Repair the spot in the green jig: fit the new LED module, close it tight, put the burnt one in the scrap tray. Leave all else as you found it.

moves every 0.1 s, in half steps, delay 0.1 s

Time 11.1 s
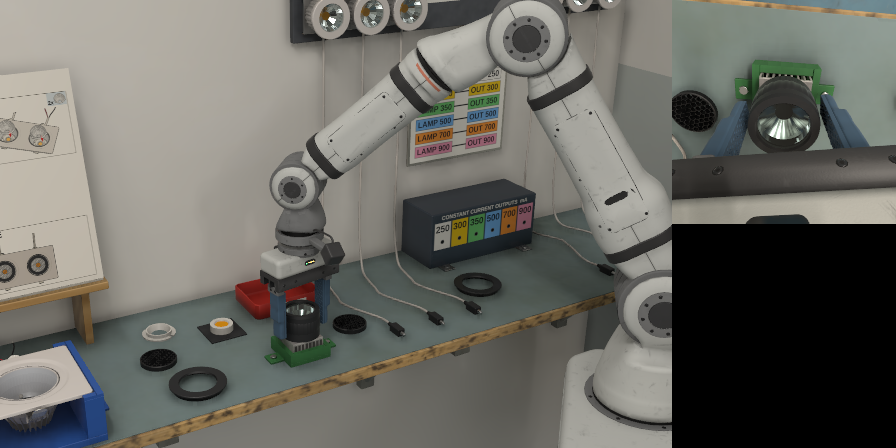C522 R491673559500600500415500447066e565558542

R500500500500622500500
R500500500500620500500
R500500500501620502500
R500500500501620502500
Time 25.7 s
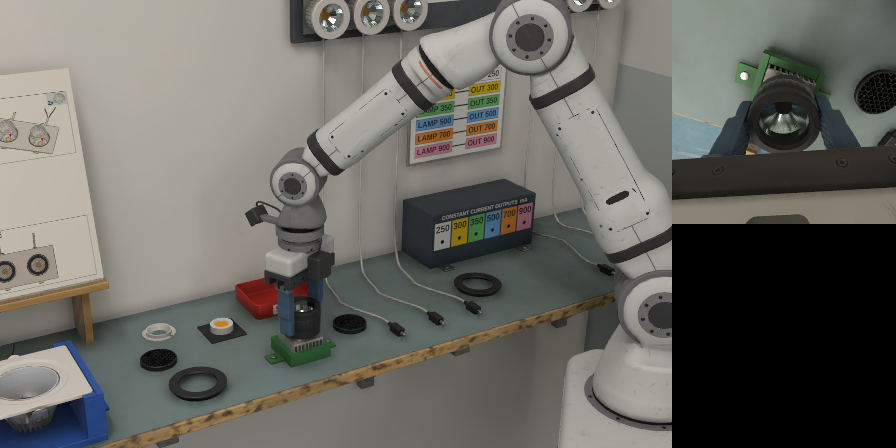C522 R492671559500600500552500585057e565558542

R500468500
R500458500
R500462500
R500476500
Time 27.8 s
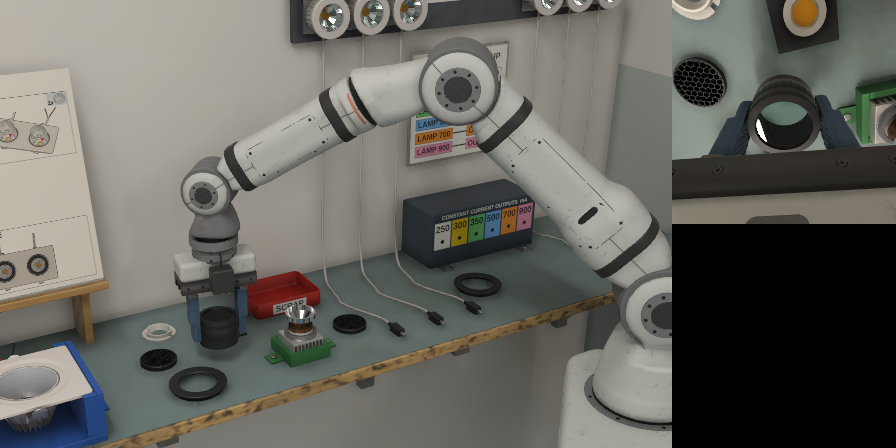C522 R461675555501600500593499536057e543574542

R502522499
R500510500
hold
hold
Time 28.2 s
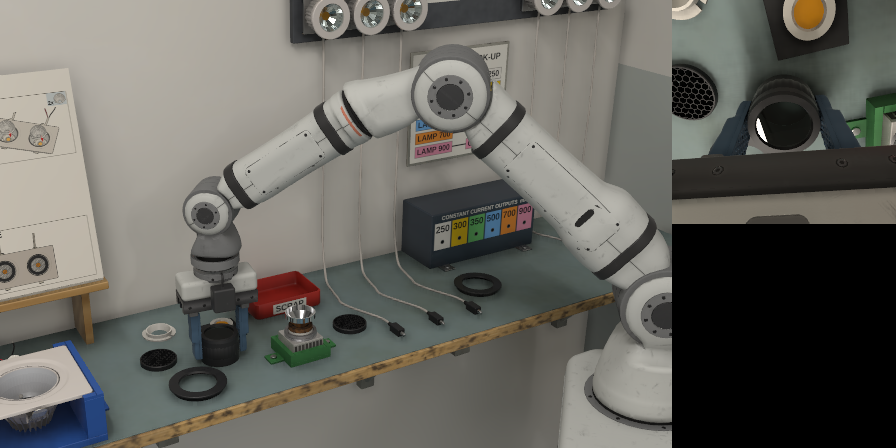C522 R461681555500600500593500536057e542576542

R500500500500500500513
hold
hold
hold
R502496499
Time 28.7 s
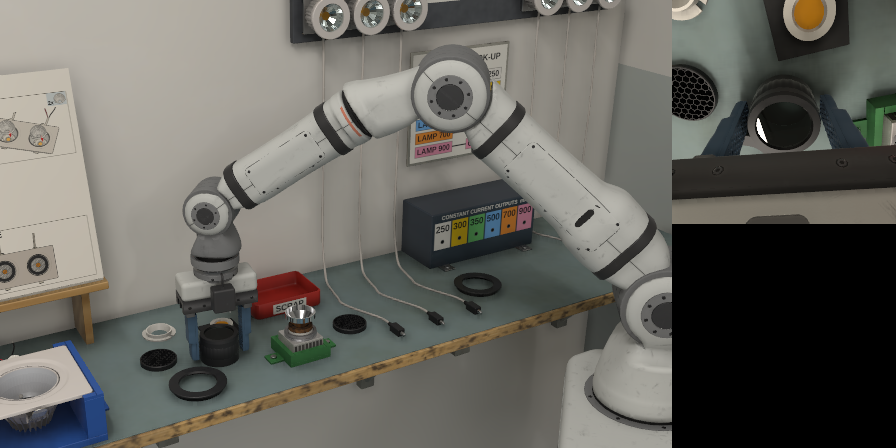C522 R461681555500600500593500536070e542576542

R500486500
R500472500
R502448499
R507428502
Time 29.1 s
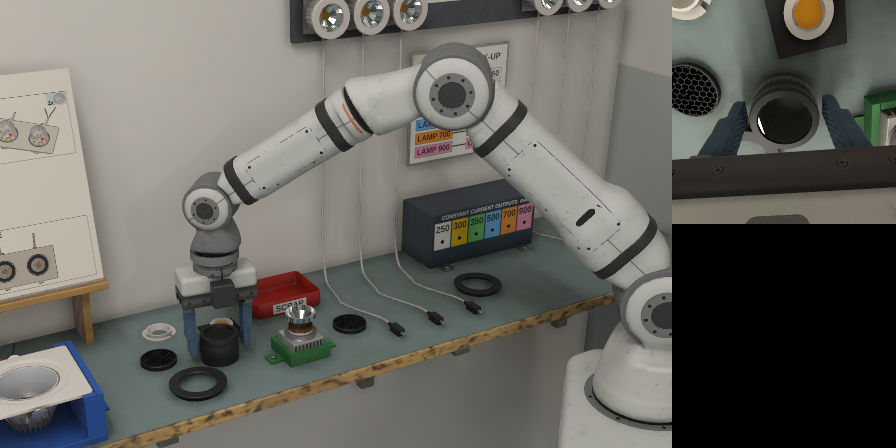C522 R461678555500600500593500536070e543575542

R525424504
R547438506500500500490
R578462510
R596484512
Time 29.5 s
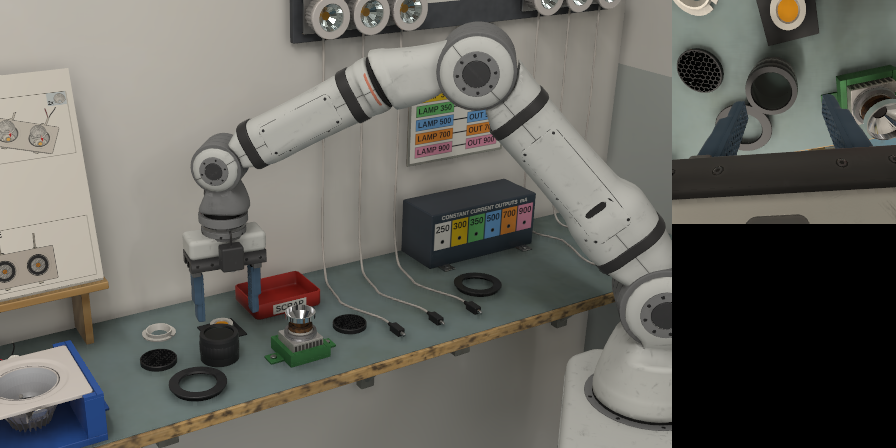C522 R466663556500600500593500536068e551567541

R598496513
R587500511
R565500508
R540500504
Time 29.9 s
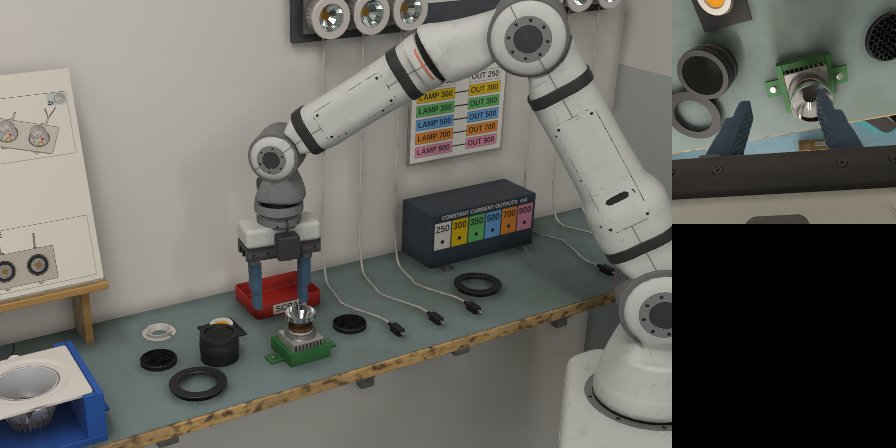C522 R486662558500600500593500536060e566557541

R518500502
hold
hold
hold
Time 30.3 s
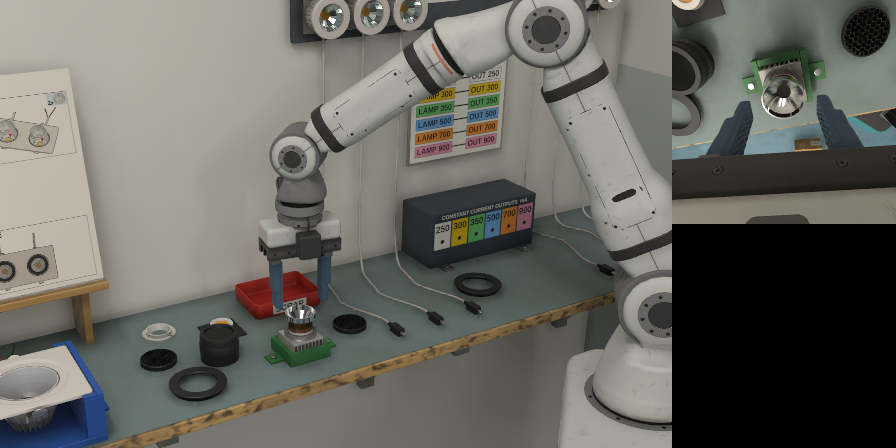C522 R491661559500600500593500536060e570555541

R500506500
R500514500
R499522498
R499526498
R500524500
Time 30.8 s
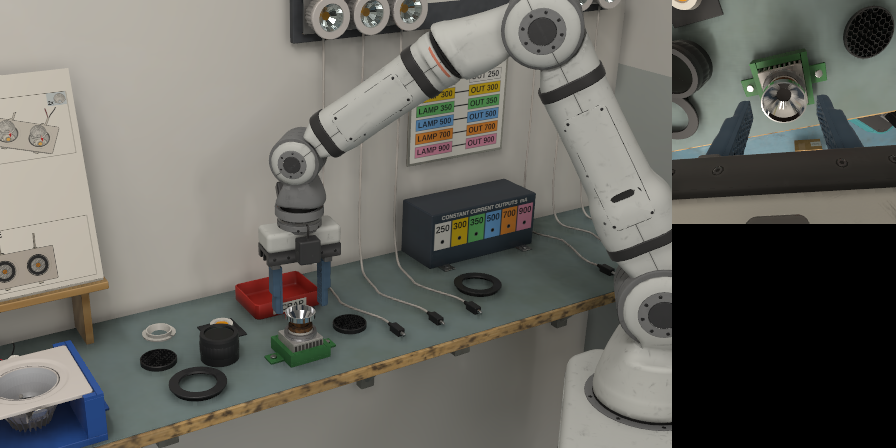C522 R491664559500600500593500536060e569556541

R500518500
hold
hold
R502500499500500500460
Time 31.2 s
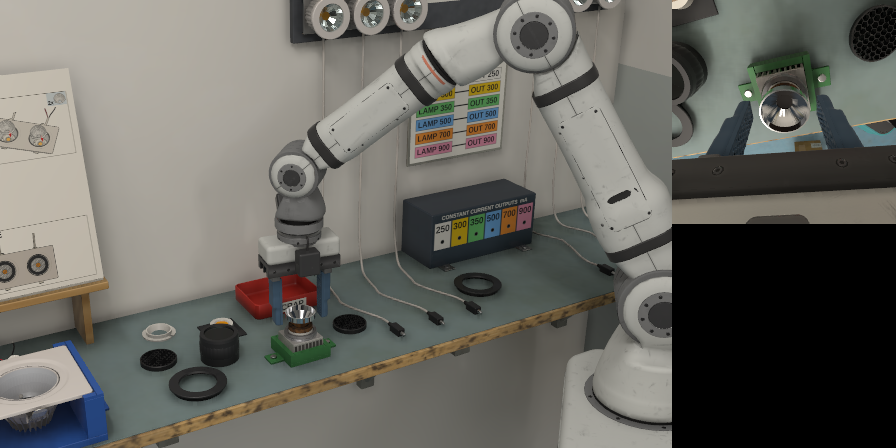C522 R491668559500600500593500536060e567557542

R500500500500500500460
R500498500500500500460
R500498500500500500460
R500500500500500500490
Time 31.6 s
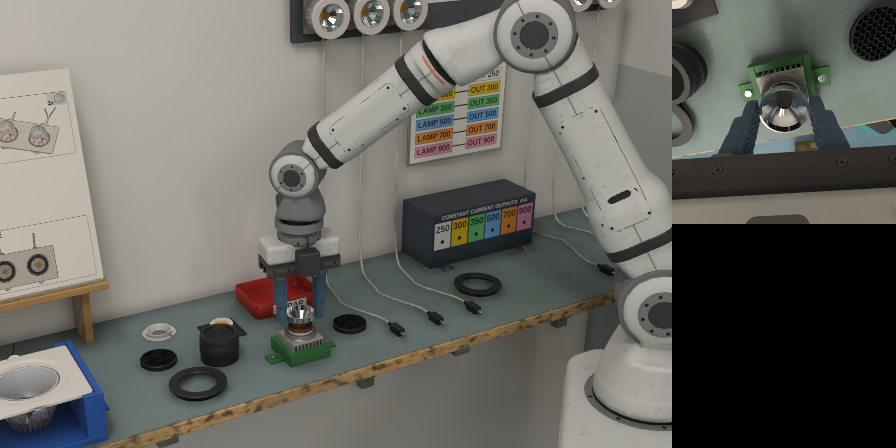C522 R491668559500600500593500536044e567557542

R500500500500500500490
R500498500500500500490
R502490499
R501482502
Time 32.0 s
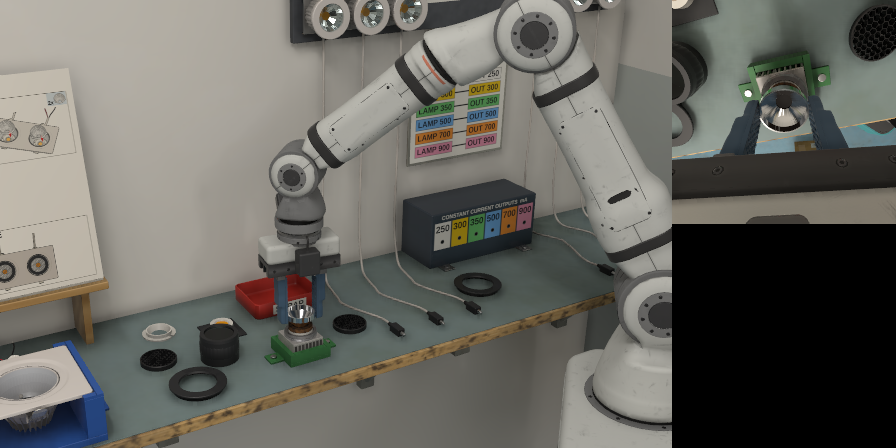C522 R491668559500600500593500536044e567557542

R501480515
R498484530
R497492555
R497498573
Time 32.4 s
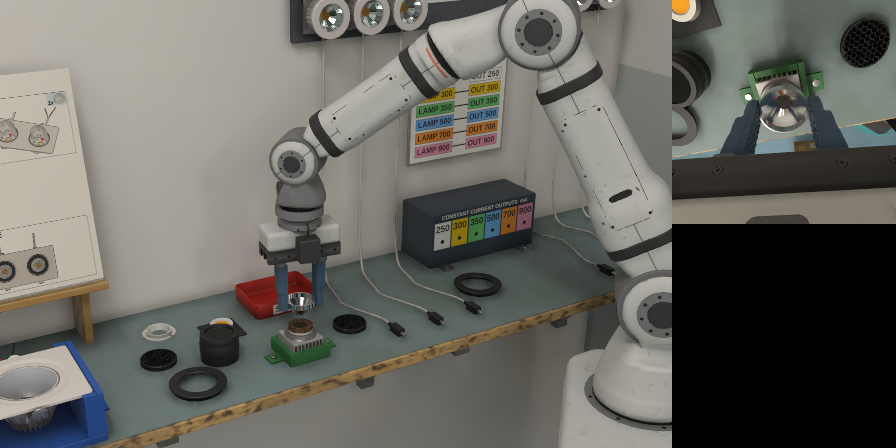C522 R491664563500600500593500536044e568556542

R497504580
R498512575
R500534551
R500552528
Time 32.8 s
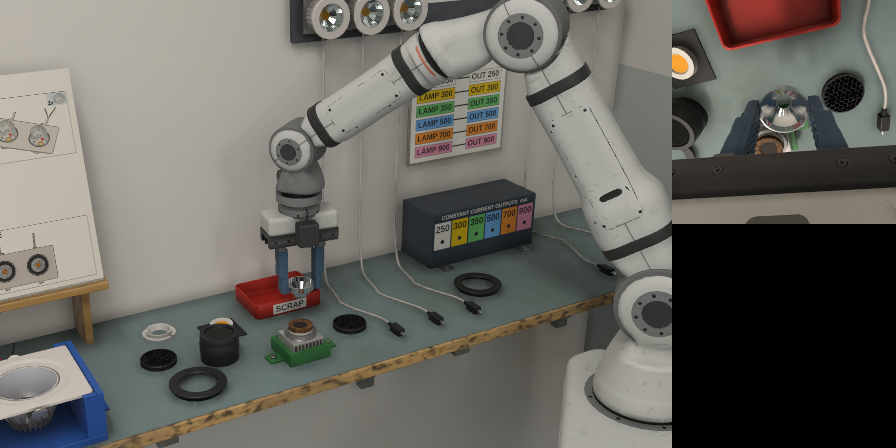C522 R491666579500600500593500536044e566559549

R500558511
R500552504
R500538500
R502524499
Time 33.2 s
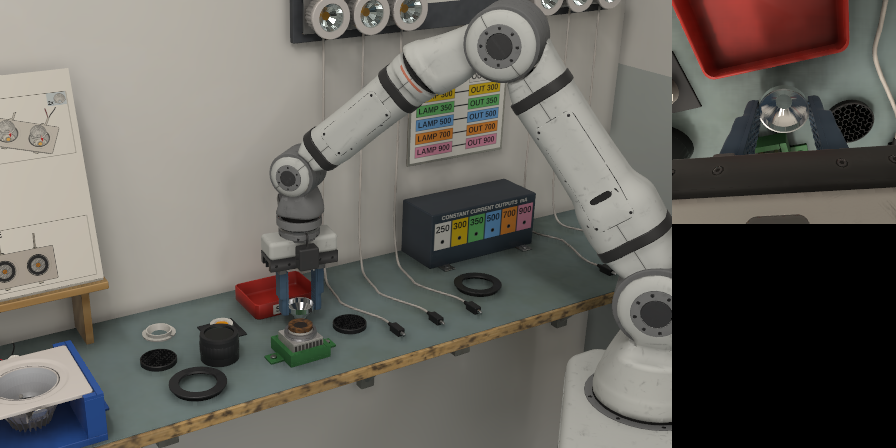C522 R491678582500600500593500536044e560563553

hold
R500502500
hold
hold
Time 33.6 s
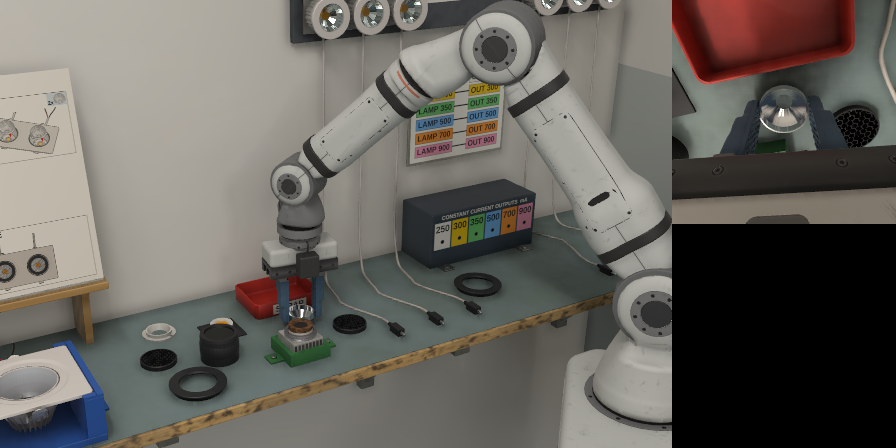C522 R491680582500600500593500536044e559564553

R500500500500500500512
hold
hold
hold
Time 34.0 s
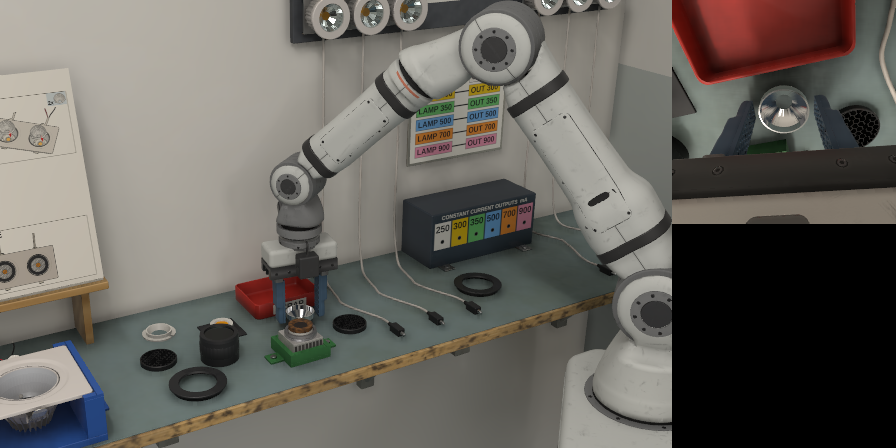C522 R491680582500600500593500536056e559564553

R502498499
R502488499
R501474497
R500452494
R499438485500506500492
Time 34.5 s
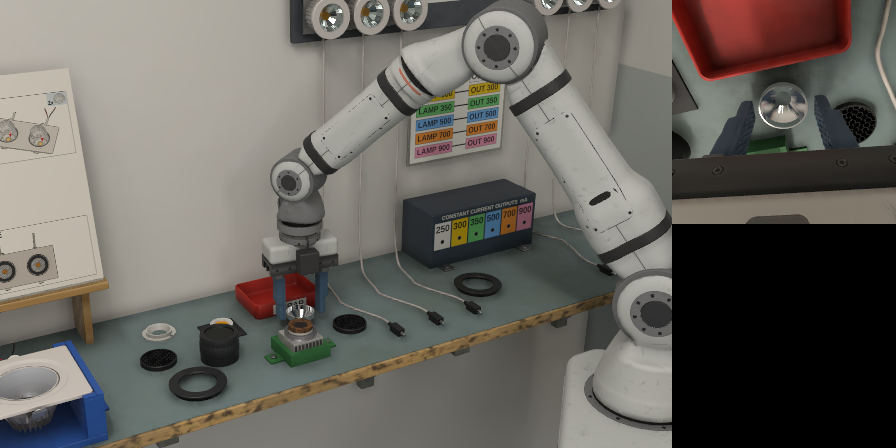C522 R491677581500600500593500536056e560563553

R502448470500538500500
R502468454500572500500
R502484446500592500500
R501494444500598500500
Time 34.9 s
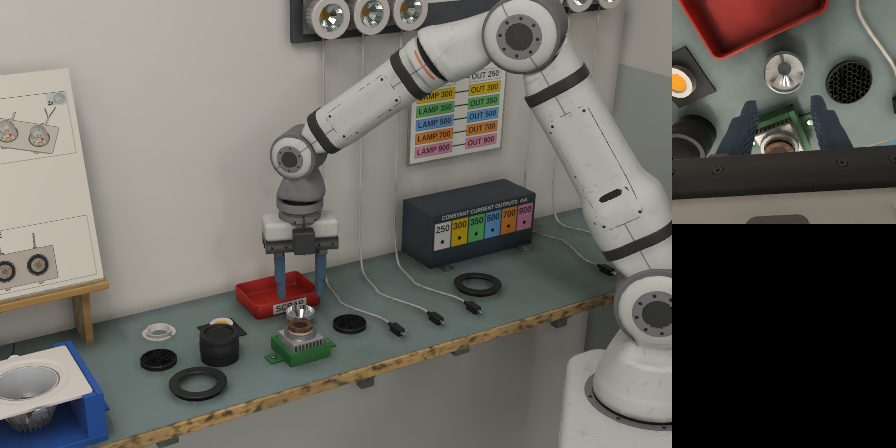C522 R491667575500600500599500510048e566559548

R503500444500602500500
R502500446498598501500
R502500454498580501500
R501500468500558500500
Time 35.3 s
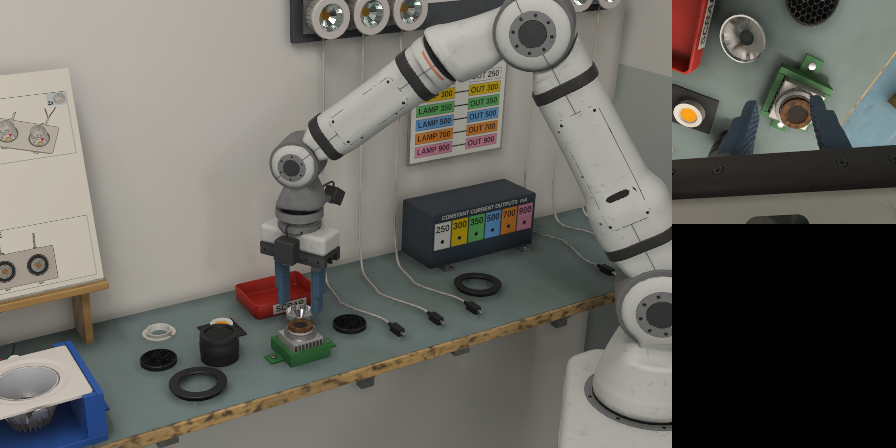C522 R491666563500600500581500441048e567557543

R500500483499532498500
hold
R500500500498502501500
hold
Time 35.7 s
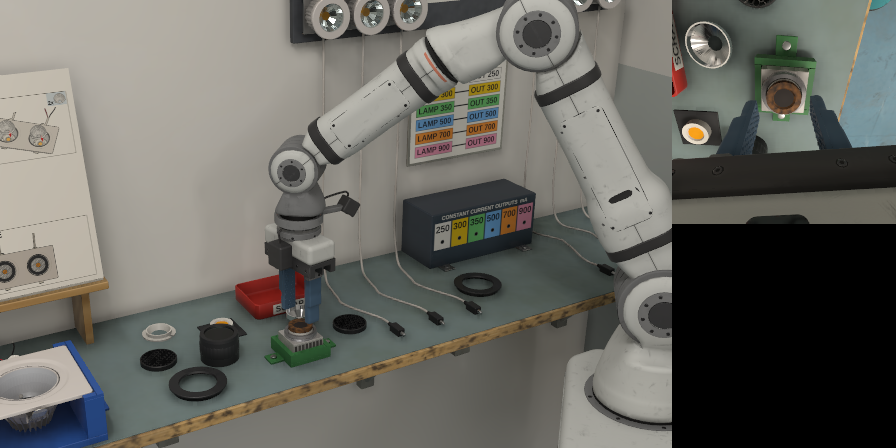C522 R491666559500600500562500421048e567557541

hold
R503510501
R503522501
R500526500
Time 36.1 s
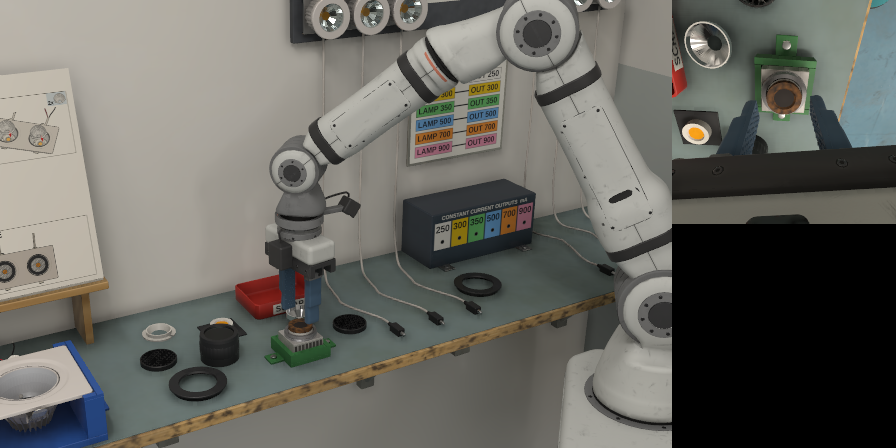C522 R491667559500600500561500421048e567557542

R498522501500500500460
R500512500500500500460
R502504499500500500460
R500500500500500500460
